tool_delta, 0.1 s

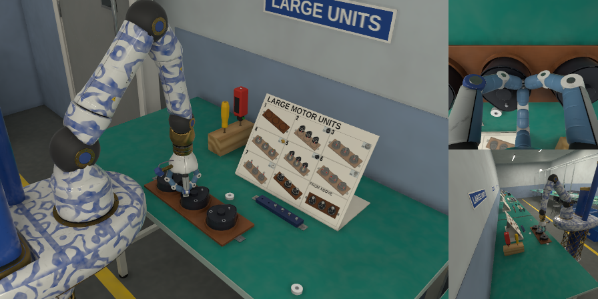R -119 823 1114, -1 100 -1, -22 0 97, 7, tips 0 -11 132, 10 5 132, -10 6 132. Base. Camera 871, 0 51 86, 100 -1 0

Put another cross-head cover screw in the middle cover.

R500499502500500500498t500500499i499500500m501500499 B500500500
